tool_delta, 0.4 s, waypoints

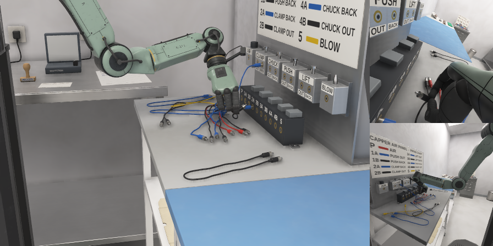R 157 435 1389, 21 98 1, 4 0 -100, 0, tips 20 44 129, 26 60 131, 8 54 77, -13 51 69. Base. Camera 477, 0 32 95, 100 1 0

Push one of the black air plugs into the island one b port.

R504502540495500525501t506523485i505479483m500500500r500500499 B500500501
